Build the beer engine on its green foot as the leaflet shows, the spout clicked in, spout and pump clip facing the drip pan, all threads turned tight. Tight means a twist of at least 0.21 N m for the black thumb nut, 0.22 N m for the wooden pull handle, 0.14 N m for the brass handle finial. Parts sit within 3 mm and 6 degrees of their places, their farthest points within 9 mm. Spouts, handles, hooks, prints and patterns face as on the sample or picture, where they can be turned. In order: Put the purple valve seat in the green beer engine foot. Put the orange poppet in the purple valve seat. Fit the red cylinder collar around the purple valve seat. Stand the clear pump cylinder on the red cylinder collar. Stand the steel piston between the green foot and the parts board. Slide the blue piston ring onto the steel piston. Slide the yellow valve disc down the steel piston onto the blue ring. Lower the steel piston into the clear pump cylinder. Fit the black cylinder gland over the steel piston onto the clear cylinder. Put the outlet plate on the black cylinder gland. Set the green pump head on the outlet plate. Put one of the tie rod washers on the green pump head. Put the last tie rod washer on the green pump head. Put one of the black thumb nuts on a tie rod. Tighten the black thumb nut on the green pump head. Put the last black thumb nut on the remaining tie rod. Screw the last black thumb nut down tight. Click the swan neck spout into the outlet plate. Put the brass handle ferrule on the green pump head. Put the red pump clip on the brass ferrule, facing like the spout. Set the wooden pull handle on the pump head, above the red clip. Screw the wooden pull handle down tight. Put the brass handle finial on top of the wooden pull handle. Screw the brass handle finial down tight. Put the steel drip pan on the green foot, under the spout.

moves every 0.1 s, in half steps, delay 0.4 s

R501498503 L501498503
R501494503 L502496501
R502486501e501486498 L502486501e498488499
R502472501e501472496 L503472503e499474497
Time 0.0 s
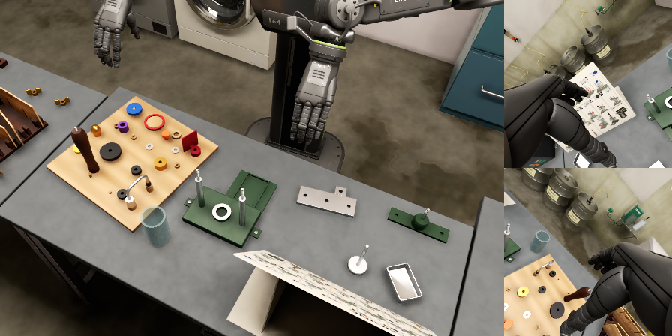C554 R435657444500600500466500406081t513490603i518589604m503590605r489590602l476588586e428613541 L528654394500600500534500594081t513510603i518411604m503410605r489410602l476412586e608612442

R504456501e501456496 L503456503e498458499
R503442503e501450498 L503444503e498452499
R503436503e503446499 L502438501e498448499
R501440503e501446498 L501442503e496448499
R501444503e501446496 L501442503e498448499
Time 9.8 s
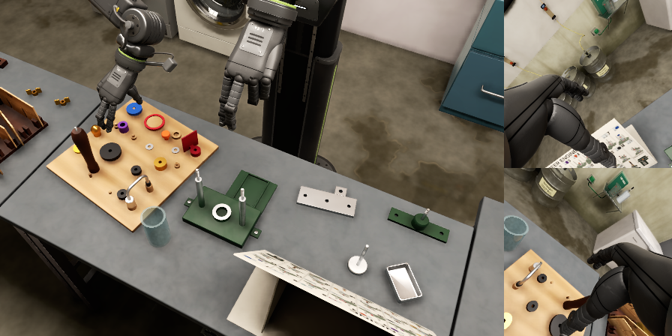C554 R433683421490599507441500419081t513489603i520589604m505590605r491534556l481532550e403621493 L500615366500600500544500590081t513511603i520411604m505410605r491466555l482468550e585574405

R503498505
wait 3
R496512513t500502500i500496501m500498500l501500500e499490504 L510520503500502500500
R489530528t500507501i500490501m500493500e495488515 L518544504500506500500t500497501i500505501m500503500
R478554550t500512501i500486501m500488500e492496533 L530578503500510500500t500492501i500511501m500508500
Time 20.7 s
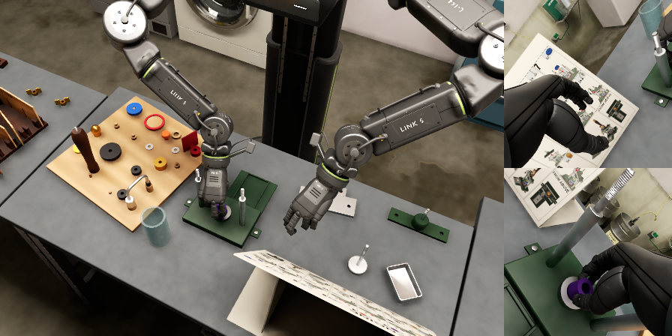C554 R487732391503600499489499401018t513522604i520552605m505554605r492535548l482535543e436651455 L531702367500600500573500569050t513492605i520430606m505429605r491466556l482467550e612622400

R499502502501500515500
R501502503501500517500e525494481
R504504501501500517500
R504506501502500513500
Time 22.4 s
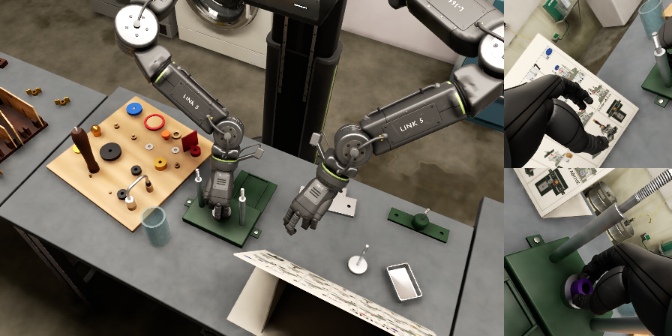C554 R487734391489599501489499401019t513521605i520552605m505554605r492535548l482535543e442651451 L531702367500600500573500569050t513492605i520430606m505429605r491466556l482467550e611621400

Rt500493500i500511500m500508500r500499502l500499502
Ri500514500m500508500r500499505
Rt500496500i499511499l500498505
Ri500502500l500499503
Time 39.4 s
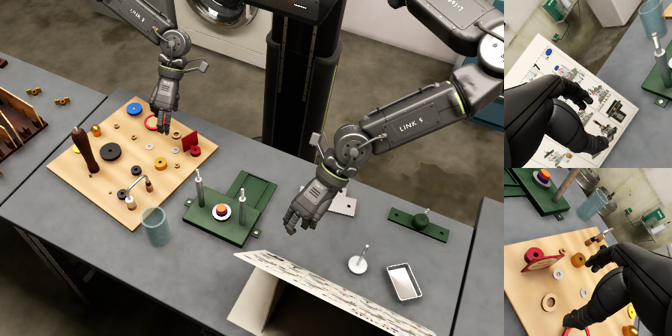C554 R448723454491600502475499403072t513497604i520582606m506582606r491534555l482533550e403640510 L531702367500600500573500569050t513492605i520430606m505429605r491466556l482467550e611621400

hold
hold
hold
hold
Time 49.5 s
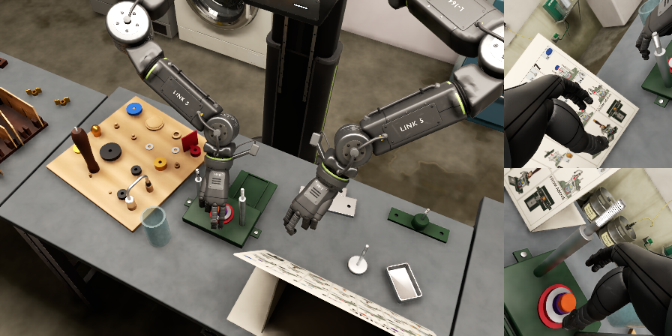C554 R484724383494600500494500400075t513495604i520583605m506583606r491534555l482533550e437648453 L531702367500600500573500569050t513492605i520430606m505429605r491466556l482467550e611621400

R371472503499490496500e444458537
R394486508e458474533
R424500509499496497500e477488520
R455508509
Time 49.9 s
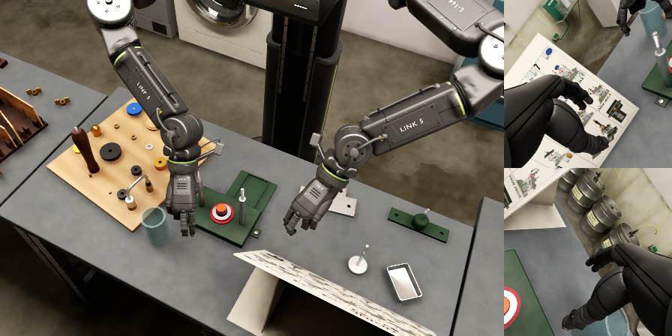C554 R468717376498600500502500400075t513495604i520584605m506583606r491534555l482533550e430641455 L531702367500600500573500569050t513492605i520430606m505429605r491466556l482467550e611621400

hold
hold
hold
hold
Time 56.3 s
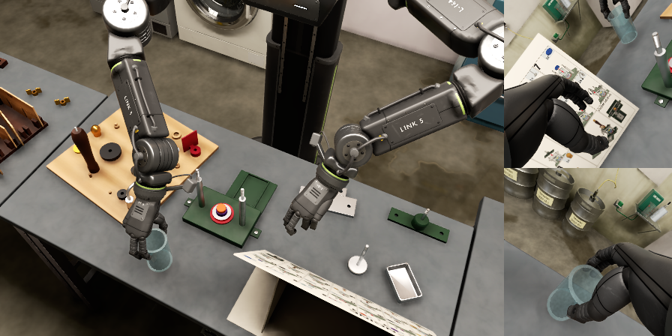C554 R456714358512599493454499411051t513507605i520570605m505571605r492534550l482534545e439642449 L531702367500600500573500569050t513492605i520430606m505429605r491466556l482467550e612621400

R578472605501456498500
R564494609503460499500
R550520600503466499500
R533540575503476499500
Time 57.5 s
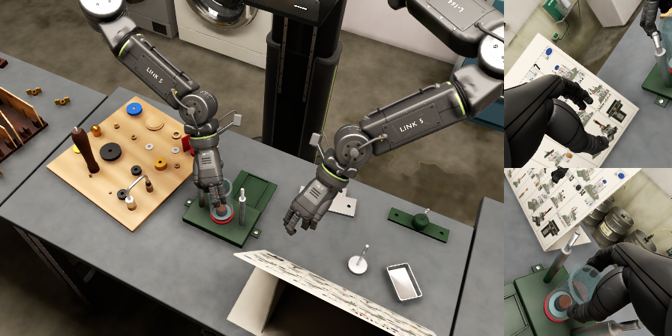C554 R487714391514599501507500400051t513507605i520570605m505571605r492535548l482535543e426640459 L531702367500600500573500569050t513492605i520430606m505429605r491466556l482467550e612622400

hold
R497496501
Rt500517499m501492499r500501499l500501499
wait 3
R501502503499500502500
R502506501501500503500
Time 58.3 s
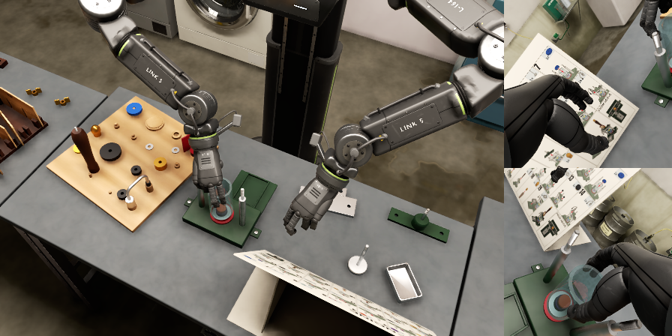C554 R487714391514599501506500400051t513507605i520570605m505571605r492535548l482535543e425639459 L531702367500600500573500569050t513492605i520430606m505429605r491466556l482467550e612622400

R504508501
R501508503
R501506503
R499508502
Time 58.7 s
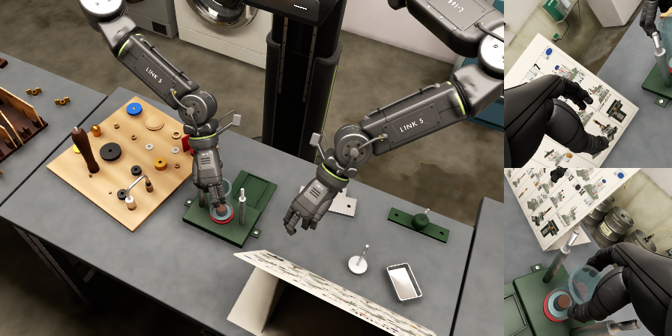C554 R487714391514599501506500400051t512507605i520570605m506571605r492536547l481536542e425640459 L531702367500600500573500569050t513492605i520430606m505429605r491466556l482467550e612622400

R499510502
R499510504
R499506504t502517498
hold
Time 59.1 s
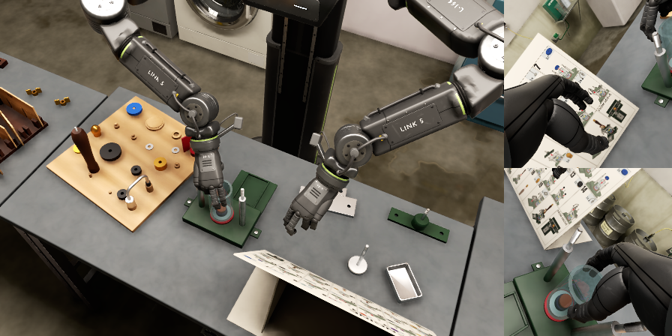C554 R487715391513599502506501400051t512507605i520570605m506571606r492536547l481536542e427641458 L531702367500600500573500569050t513492605i520430606m505429605r491466556l482467550e612622400

hold
hold
Rt501512499i499494500m499494499
Rt500504500i500498500m500498500
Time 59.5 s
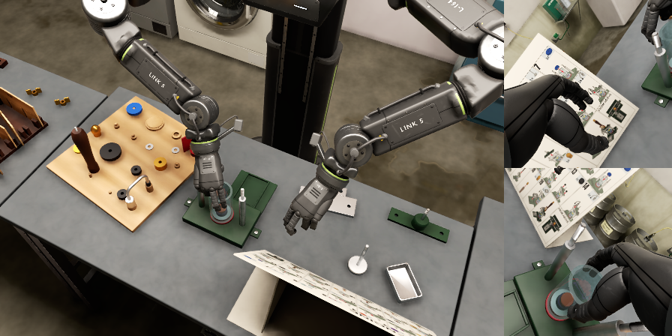C554 R487717391513599502506501400051t512507605i520570605m506571606r492536547l481536542e427642458 L531702367500600500573500569050t513492605i520430606m505429605r491466556l482467550e612622400

Rt500499500i500501500m500501500
Rt500499500i500501500
Rt500499500i500502500m500502500
R499500502t500498500i500502500m500503500
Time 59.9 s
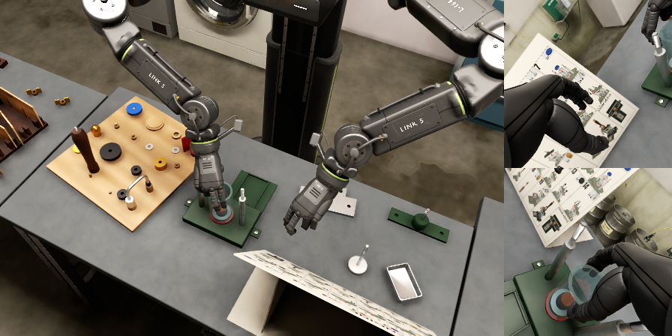C554 R487717391513599501506501400051t513507605i520571605m505571606r492536547l481536542e427642458 L531702367500600500573500569050t513492605i520430606m505429605r491466556l482467550e612622400

Rt500495500i500506500m500506500r500499501l500499501
Rt500491500i500510500m500509500r500498503l501497502
Rt500493500r500499505l500499503
Rr500499504l501498504
R499496504l500499505 L501498503t500497500i500502500m500503500
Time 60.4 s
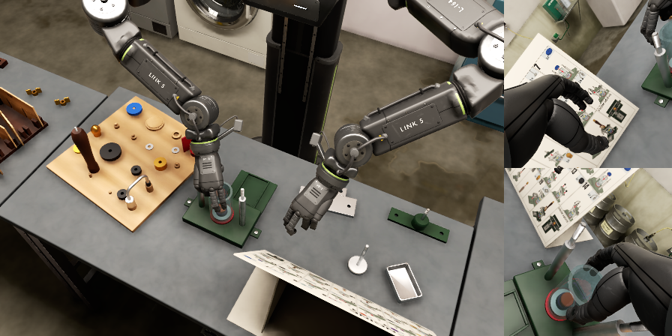C554 R487717391513599501506501400057t513504605i520573605m506575606r492536547l481536542e427642458 L531702367500600500573500569050t513492605i520430606m505429605r491466556l482467550e612622400

R498480506r500500502 L508500501500506500500t500492500i500508500m500508500
R496458507499500502500t500502500i500497500m499498500r500500503l500500503 L520504498500514500500t500489500i500511500m500511500
R484432516499498502500t500508500i500492500m500492500r500500503 L537508497500524500500t500488498i500505499m500506498r500500499l500500499e521498513
R470414528499496504500t500511500i500489500m500489500e460432521 L550510495500534500500t499500500i500502500m500501500r501500500l500501500e529498522
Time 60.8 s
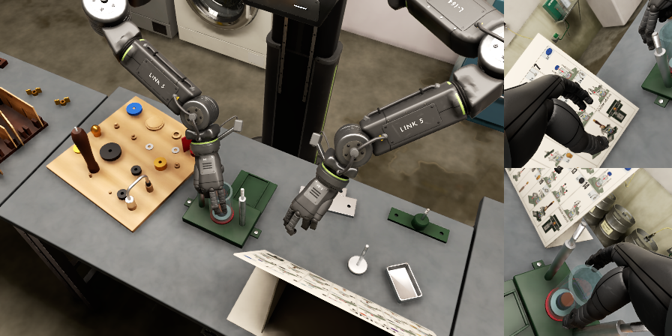C554 R487717391513599501506501400074t513496605i520583605m506583606r492534552l482532547e427642458 L531702367500600500573500569049t513491605i520430606m505430605r491466556l482467550e612622400

R452406544499494504500t500502500i500499500m500499500 L559510494500540500500t500499500i500503500m500502500
R441410555500492506500t500507500i499497500m500497499r500500499l500501499 L560510490499542502500t501486497i499509499m500507499r500500499l500500499e526492517
R429432565500490506500t500502500i500497500m500496500r499500500l501500500 L561512488497540501500t500499500i500502500m500501500r499500500l500499500e526502519
R418458573499490508500i500496500m500495500r500500501 L561512488498542499500t501492498i500505499m500504499e528520524
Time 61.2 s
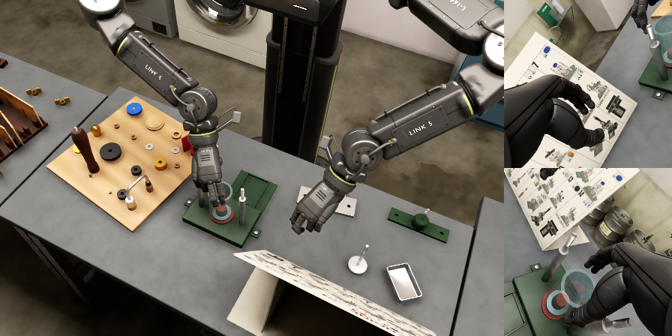C554 R485710392512599501507500400063t513501605i520577605m505578606r492534555l482532550e425638459 L535704366500600501579499561028t513480604i520439605m505439604r491466555l482467550e614621401

R414494578499490508500t500501500i500499500m500499500r500500501 L562512488498542499500t500506501i501497500m500498501l500500501e523526520
R415524576499490508500t500507499i500497500m500497499r500500499l500500499 L562512490500544500500m500499501
R420552573500490506500t500499500i499500500m500499500r500500499l500501500 L561510492499544502500
R424568568500490506500t500505500i500496500m500496500l500500499 L561512492499544502500
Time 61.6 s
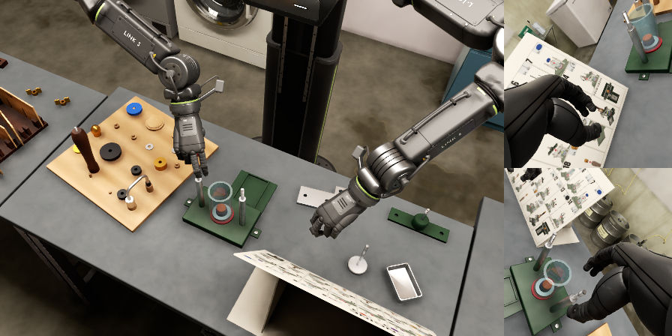C554 R473695403508600500512499401052t513507605i520571605m505571605r491534555l482533550e412624471 L547706364500600500592500538020t513475603i519444605m505442604r491466555l482467550e620621406

R429576564500490506500t500497500i500501500m500501500r500500501l500500501 L559514492499544502500
R434576561500492506500 L557516491500540500500t500501501
R446564550500494506500t500497500m500502500 L547520492500534500500
R461546538499496504500 L535522494500524500500
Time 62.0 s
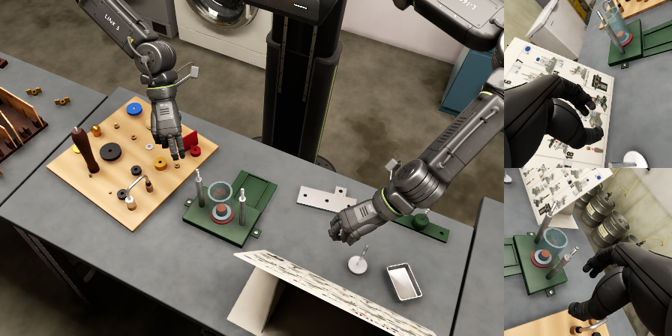C554 R459702415504600500518499402047t513510605i520570606m505569605r492534555l482533550e405626487 L558709362500600500599500513025t513479604i520441605m505441605r491466555l482467550e623626409

R476526522499496502500 L520516498500516500500
R490512512 L508508501
hold
Rl500500499
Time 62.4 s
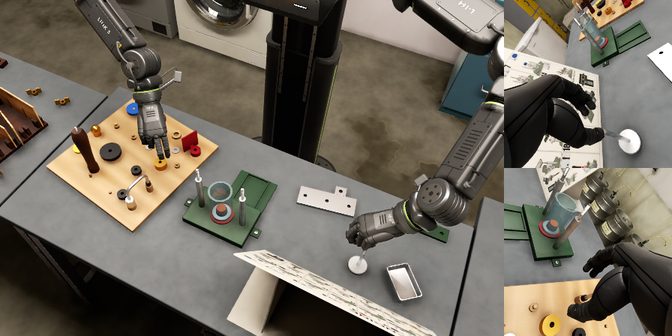C554 R449713423500600500523500403050t513508605i520571605m505571605r492534556l482533551e403630496 L567712360499600500600501492026t513480605i520441605m505441605r491466555l482467550e622629408

hold
hold
R499498502 L501514503
L502530501
L500546500
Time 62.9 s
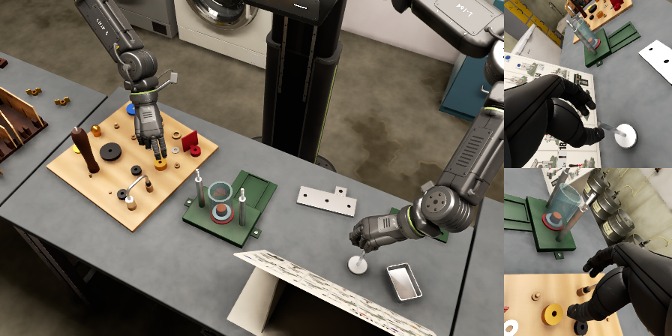C554 R448715425500600500524500403051t513508605i520571605m505571605r492534556l482533550e403631497 L568713360499600500599501489026t513480605i520441605m505441605r491466555l482467550e622629408

L499550502
L499542502498500499500
L499530502
L499516502
hold
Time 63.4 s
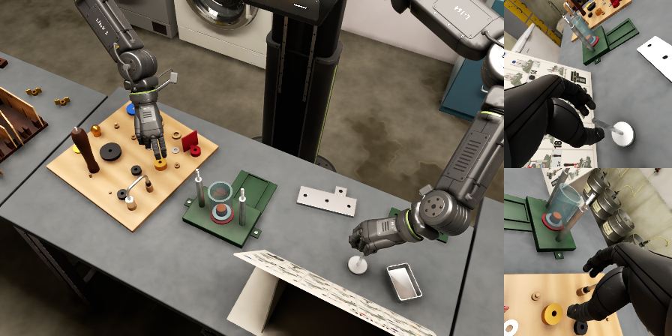C554 R448715425500600500524500403051t513508605i520571605m505571605r492534556l482533550e403631497 L568719359499600501599501489026t513480605i520441605m505441605r491466555l482467550e619633407

hold
Lt500496500i500501501m500503500
Lt500494500i500504501m500505500
Lt500494500m500505500
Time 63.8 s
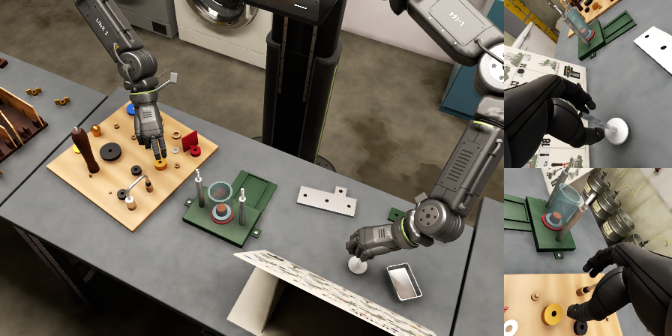C554 R447715425500600500524500403051t513508605i520571605m505571605r492534556l482533550e403631497 L568724359500600500599500489026t513480605i520441605m505441605r491466555l482467550e618635406

Lt500494500i500507500m500505500
Lt500494500i500507500m500505500
Lt500495500i500507500m500505500
Lt500494500i500507500m500505500
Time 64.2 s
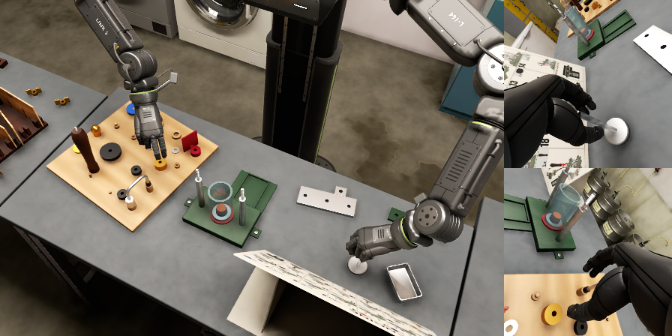C554 R447715425500600500524500403051t513508605i520571605m505571605r492534556l482533550e403631497 L568724359500600500599500489021t513477605i520442606m505444605r491466555l482467550e618635406

Lt500499500i500507500m500505500
L499496502i500506499m500505500
L499488504t500497499i499503499m500502500
L496476507500498500500t500490497i499503498m500501498r500500499l501500499e506482500
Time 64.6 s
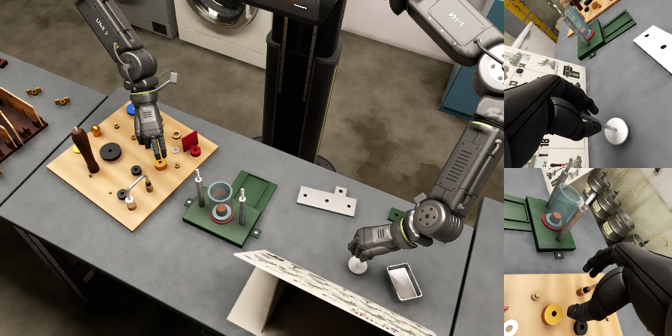C554 R447715425500600500524500403051t513508605i520571605m505571605r492534556l482533550e403631497 L568724359500600500599500489008t513471605i520450606m505450605r491466555l482467550e618635406

L479466519500496500500t500488497m500501498r500500497l501500498
L458462533500492500500t500491497i499503499m500503498
L430466553500488500500t500494498m500505498l500500498
L409474568500486500500r500500498l500500498
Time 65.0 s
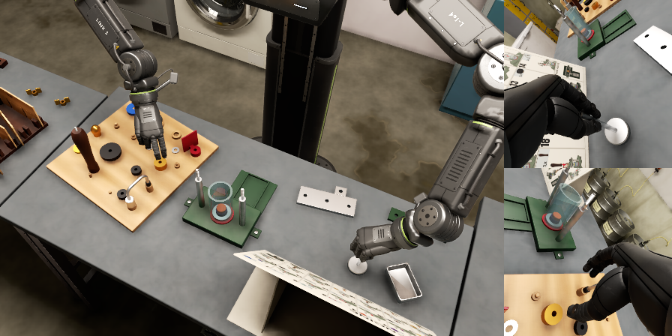C554 R447715424500600500524500403051t513508605i520571605m505571605r492534556l482533550e403631497 L568723360500600500599500489001t513470605i520457605m505454606r491466555l482467550e618634406

L397482578500484500500r500500498e489478488
L392484581499482502500r500500498l501499498e476476478
L392486581499482502500e464478469
Re500496494 L392486581501482503500e459492470
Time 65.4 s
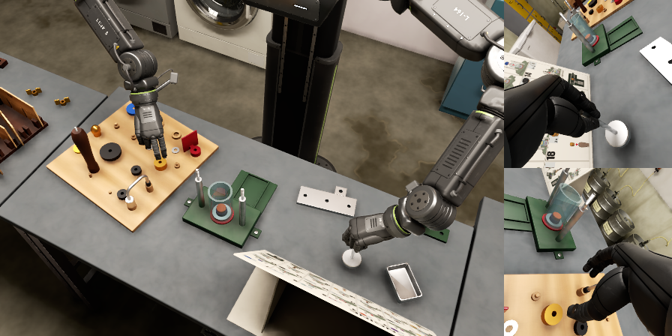C554 R448715425500600500524500403051t513508605i520571605m505571605r492534556l482533550e403631497 L560718365500600500600500494000t513466604i520458605m506453606r491467553l482467548e621630407

L392486583502482501500i500501499r500499499l500499499e459510472
L391486585501482503500e461534479
L392486583499480502500
L392488581499480504500
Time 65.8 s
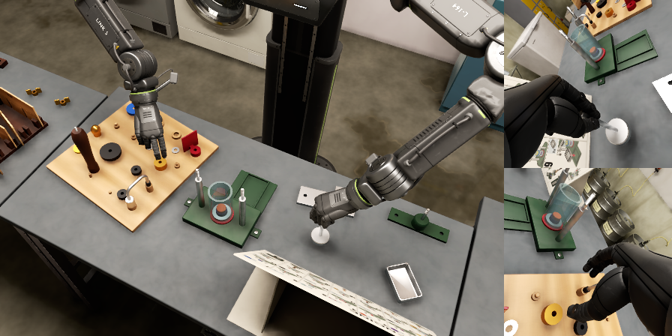C554 R447715425500600500524500403051t513508605i520571605m505571605r492534556l482533550e403630497 L542716379501600499600499504000t513467604i520458605m506453606r491467551l482466546e616626403

L392490577499480502500t501494498m499506497r500499499
L392494577499480502500
L393496579499480502500
L393500579499480502500e398572491
